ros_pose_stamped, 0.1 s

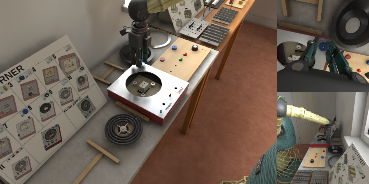R 750 -212 83, 0 0 -100, -8 -100 0, 32. Camera 355 396 664, 37 -57 -74, -83 -56 1
pose: {position: {x: 0.7501, y: -0.2117, z: 0.0825}, orientation: {x: -0.999, y: 0.040, z: 0.002, w: 0.000}}
gripper: {position: 0.0317}

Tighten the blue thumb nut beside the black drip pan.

pose: {position: {x: 0.7503, y: -0.2122, z: 0.0821}, orientation: {x: -0.981, y: -0.194, z: 0.002, w: 0.000}}
